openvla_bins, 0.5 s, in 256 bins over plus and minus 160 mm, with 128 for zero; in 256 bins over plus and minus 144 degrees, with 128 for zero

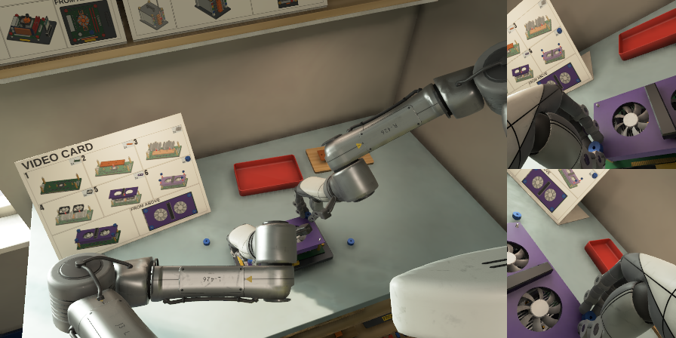R 144 120 1036, 4 70 71, -65 -53 55, 8, tips 17 39 134, 25 61 134, 7 65 135, -11 47 60. L -4 215 948, 5 70 72, 64 52 -56, 9, tips 17 -38 134, 26 -64 135, 7 -63 135, -11 -46 62. Base. Camera 1734, -3 -70 -72

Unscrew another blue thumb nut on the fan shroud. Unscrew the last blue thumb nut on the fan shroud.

128 127 128 128 126 126 41 128 122 129 128 133 128 128 132 128 128 128 128 128 127 128 128 126 126 44 127 134 129 128 123 128 128 123 128 128 128 128 128 128 128
